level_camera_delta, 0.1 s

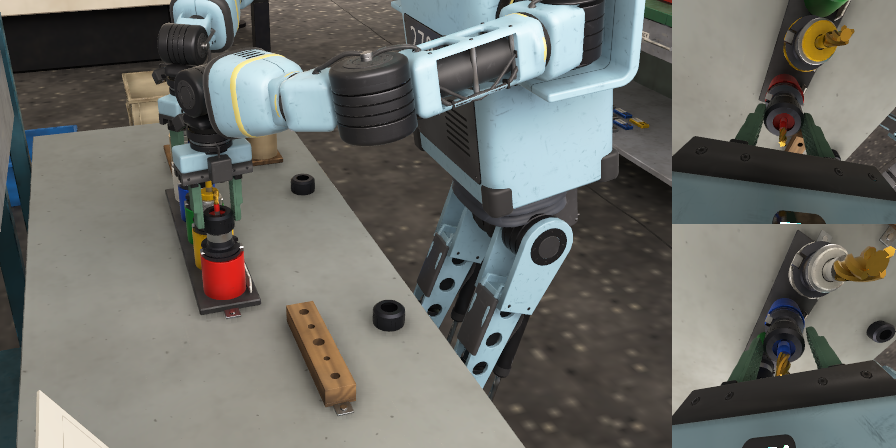R -267 585 1347, -1 100 0, 52 1 85, 60. L -187 579 1090, 0 100 0, 90 -1 44, 50. Base. Camera 727, 0 48 88, 100 0 0

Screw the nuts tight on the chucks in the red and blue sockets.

R500500499501445500500 L498500499500508500488 B500500500
